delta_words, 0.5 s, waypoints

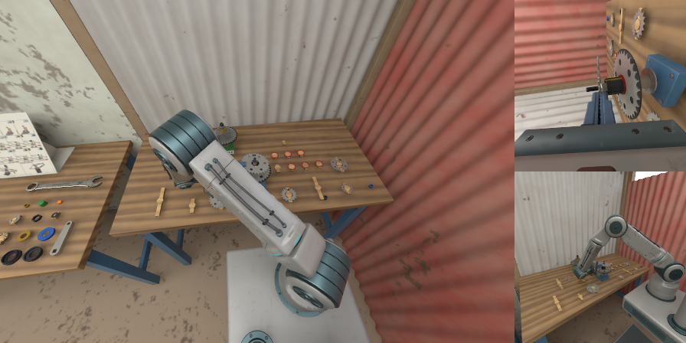R -59 574 474, 92 15 37, -14 99 -5, 1. Base. Head -7 52. Camera 729, 0 79 61, 100 0 0

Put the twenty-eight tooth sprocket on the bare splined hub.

R right 2 down 12 away 2 tipaway 0 close 1 B500500500 E503501
